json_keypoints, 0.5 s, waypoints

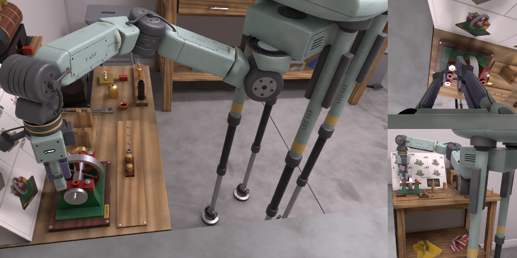R 824 -60 119, 0 0 -100, -34 -94 0, 18. Base. Camera 955 425 666, -56 -51 -65, -73 68 9
{"arm": {"points": [823.6, -60.1, 239.4, 830.1, -41.7, 119.5, 817.2, -77.3, 119.4]}, "base": [0.0, 0.0, 0.000]}

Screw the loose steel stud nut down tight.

{"arm": {"points": [823.6, -57.4, 239.6, 822.4, -42.3, 119.6, 825.1, -72.1, 119.6]}, "base": [0.0, -0.1, 0.000]}
